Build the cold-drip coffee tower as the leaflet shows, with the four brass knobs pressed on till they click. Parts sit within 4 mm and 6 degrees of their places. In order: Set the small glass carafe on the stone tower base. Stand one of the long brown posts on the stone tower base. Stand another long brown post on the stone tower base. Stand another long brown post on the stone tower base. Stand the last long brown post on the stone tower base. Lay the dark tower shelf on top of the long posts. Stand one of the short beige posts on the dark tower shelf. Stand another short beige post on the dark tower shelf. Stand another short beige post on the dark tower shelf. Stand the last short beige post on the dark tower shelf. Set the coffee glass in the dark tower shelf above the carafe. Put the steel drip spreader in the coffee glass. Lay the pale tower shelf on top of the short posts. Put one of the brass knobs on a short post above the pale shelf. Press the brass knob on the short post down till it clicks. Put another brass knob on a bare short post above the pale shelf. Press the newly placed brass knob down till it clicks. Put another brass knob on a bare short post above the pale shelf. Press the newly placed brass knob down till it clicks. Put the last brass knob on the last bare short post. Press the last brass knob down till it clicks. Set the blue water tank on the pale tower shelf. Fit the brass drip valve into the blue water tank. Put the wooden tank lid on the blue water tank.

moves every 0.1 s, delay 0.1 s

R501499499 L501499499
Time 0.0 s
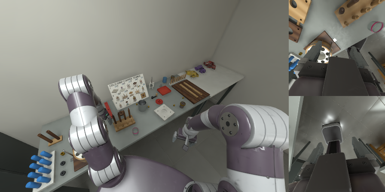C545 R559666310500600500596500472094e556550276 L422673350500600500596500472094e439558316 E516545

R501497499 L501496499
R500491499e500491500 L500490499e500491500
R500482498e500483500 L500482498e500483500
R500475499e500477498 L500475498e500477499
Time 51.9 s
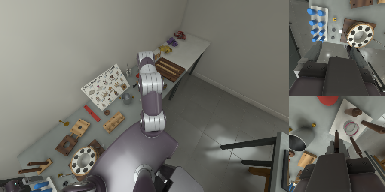C558 R496703385500600500600500509016e500584354 L357668215500600500567500574094e394553216 E452558

R500507499
R501506499
R501507499
R501510499
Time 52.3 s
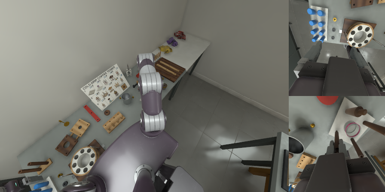C558 R496707385500600500600500509016e500588355 L357668215500600500567500574094e394553216 E452558

R501511498
R501507499
hold
hold
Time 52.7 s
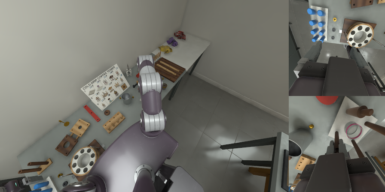C558 R496710385499600500600501510016e500591356 L357668215500600500567500574094e394553215 E452558

R501500499500500500500
hold
hold
R500500499500500500513 L495500509500498500494
R500498499 L489502519500496500485
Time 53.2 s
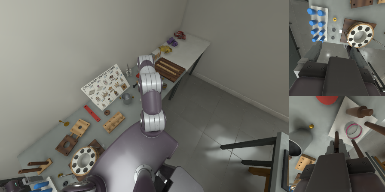C558 R496710385499600500600501510016e500591356 L357668215500600500567500574094e394553216 E452558

R500487500500497500500 L484513528500494500500
R501474500500494500500 L481524532500493500491
R501462500500491500500 L480534533501493501500
R500457499500490500505 L480539533501493501492
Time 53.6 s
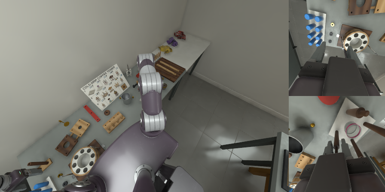C558 R496706385499600500599501514029e500587355 L350673226501600499561500579070e388559222 E452558

R498460494500490500500 L481542533501493501500
R496466487500491500514 L481542533500493501493
R491472475499490500500 L482543532500493501500
R485476463499488500518 L482544531501493501500
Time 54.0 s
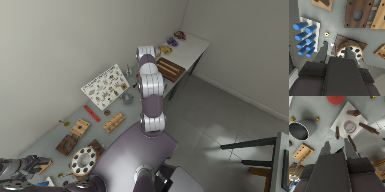C558 R495690382499600501596501527048e501573349 L342690240501600499553500585055e379575231 E452558

R481481454499487500500 L482545530501494501500
R480486450500487500504 L483545529501494501500
R481492451500487500500 L484542527501494501500
R483497456499488500500 L487537523501495501500
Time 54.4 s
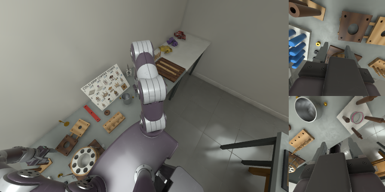C558 R488682365500600501590500543070e496562338 L334709253501600499545500589055e373596240 E452558

R487501466499491500500 L490529518501496502500
R492504477499494501500 L493520512
R497503488 L497510506500499501500
R500501495
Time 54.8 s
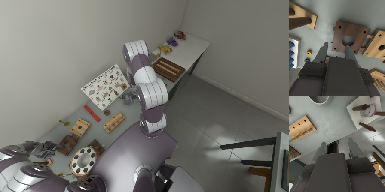C558 R483682351500600500583500555070e491560332 L330721260501600500539500592055e373612244 E452558

hold
hold
hold
hold
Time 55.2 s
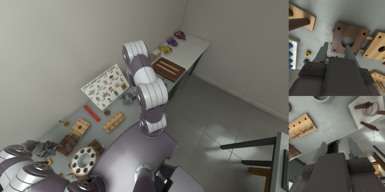C558 R482683350499600500583501556070e491560331 L329722261500600499539500592055e372613244 E452558

hold
L501498499
hold
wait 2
L501510500
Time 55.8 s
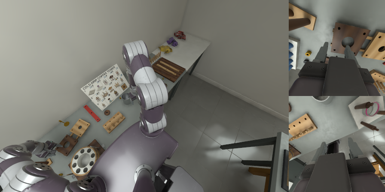C558 R482683350499600500583501556070e491560331 L329722261500600499539500592055e372613244 E452558

L501521501501500501500
L501529501501501501500
L500529500
L501525499
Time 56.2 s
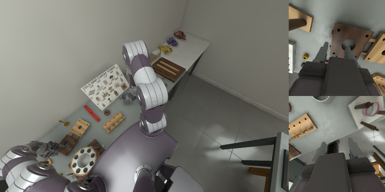C558 R482683350499600500583501556070e491560331 L329730261500600500540500592055e373621244 E452558

L501518499
L501509500
hold
L501499500
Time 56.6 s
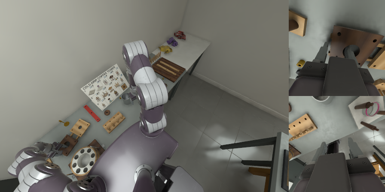C558 R482683350499600500583501556070e491560331 L329738261500600500540500592055e374631244 E452558

L501499500500500500460
L501499499500500500460
L501499499500500500462
hold
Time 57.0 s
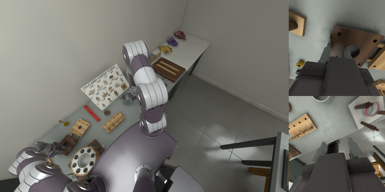C558 R482683350499600500583501556070e491560331 L329738261500600500540500592037e374631244 E452558

L501497500
L503489501
L506479502
R501499500 L517472506500501500500
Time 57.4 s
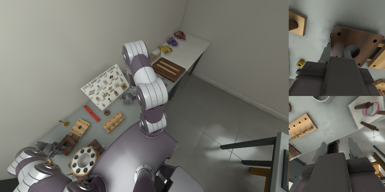C558 R482683350499600500583501556070e491560332 L330737261499600500540500592037e374628244 E452558

L528468510
L536466514500502499500
L540466515500503499500
L543467516500503499500
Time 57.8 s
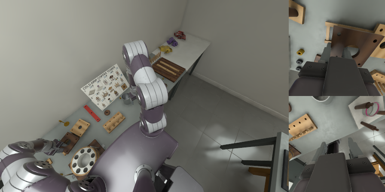C558 R482683350499600500583501556070e491560331 L339725265499600500541500591037e375610249 E452558

L544467516500502499500
L544467516500502499500
L544468516500503499500
L544470517
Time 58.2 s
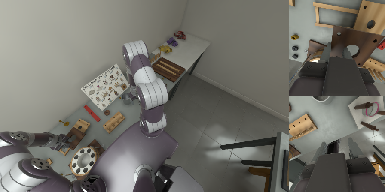C558 R482683350499600500583501556070e491560331 L357711272498600500544501590037e383592255 E452558

L545471517500502499500
L546471517500503499500
L546472517500503499500
L547474517500503498500
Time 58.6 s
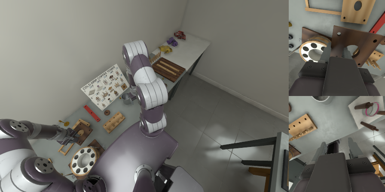C558 R482683350499600500583501556070e491560331 L375699279498600500548501588037e395578261 E452558

L547476518500503498500
L548478519500503499500
L549481519500503499500
L546488517
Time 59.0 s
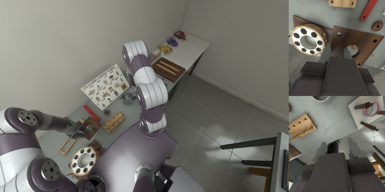C558 R482683350499600500583501556070e490560331 L393690287499600500551501586037e409568266 E452558

L540496514501502499500
L529504510
L517509506
L508507502500501499500
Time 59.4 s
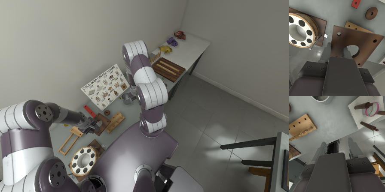C558 R482683350499600500583501556070e490560331 L409687293499600500554500584037e420565270 E452558

hold
hold
L500499499
hold
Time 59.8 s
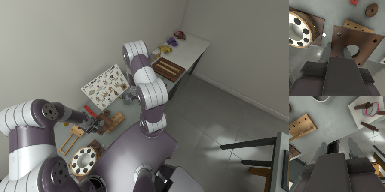C558 R482683350499600500583501556070e490560331 L411689293500600500554500584037e421567272 E452558

B500496500
B499489500
B499481501
B499474501
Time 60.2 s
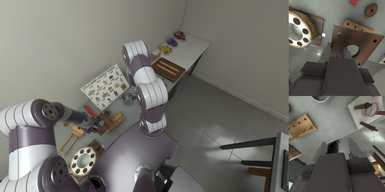C558 R482682350499600500583501556070e491560332 L412690294500600500554500584037e422567273 E452558

B498466501
B497459500
B497453501
B497448501
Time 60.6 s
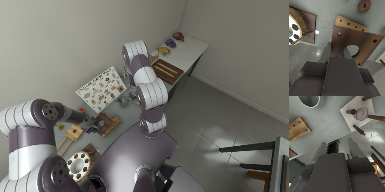C558 R482682350499600500583501556070e491560332 L412690294500600500554500584037e422567272 E452558

B497442501
B497438501
B497434501
B496432501
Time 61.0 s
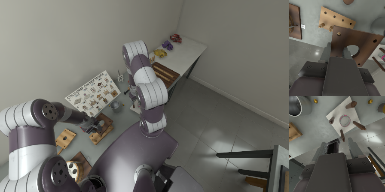C558 R482682350499600500583501556070e491560332 L411690294500600500554500584037e421567272 E452558

B496430501
B496429501
B496429501
B496430502
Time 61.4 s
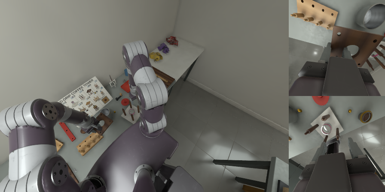C558 R482683350499600500583501556070e490560331 L411690294500600500554500584037e421567272 E452558

B497432502
B497435501
B496438501
B496442501
